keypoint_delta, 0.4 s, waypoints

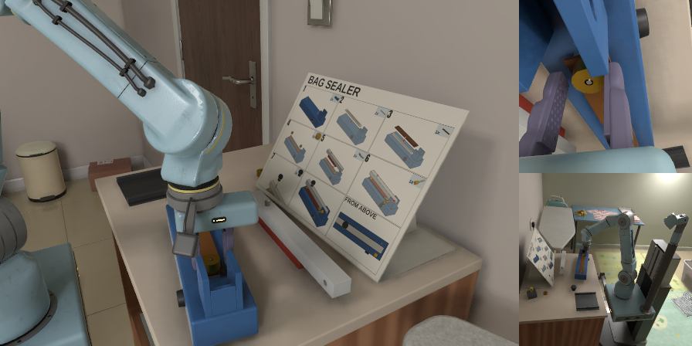R -86 321 443, 0 100 0, -97 0 -25, 31. Base. Camera 398, -1 40 92, 100 2 0

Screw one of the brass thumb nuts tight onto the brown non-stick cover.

R502500508468500478532500522
